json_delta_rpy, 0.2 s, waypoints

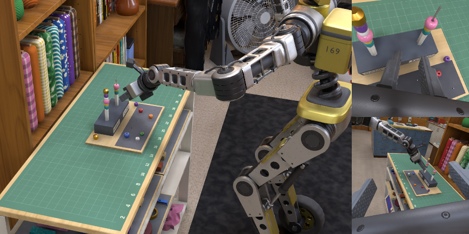R 326 -109 1120, 13 99 -9, 91 -8 41, 110. L 532 395 866, 70 -16 -69, -22 -98 0, 27. Camera -361 1791 1864, 38 -75 -55, -88 -47 4

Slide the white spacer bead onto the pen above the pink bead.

{"right": {"position": {"x": -0.1, "y": -0.1, "z": 0.0}}, "left": {"position": {"x": -33.3, "y": 24.4, "z": -23.9}, "rotation": {"roll": 0.1, "pitch": 0.7, "yaw": 1.5}, "grip": 0.21}}
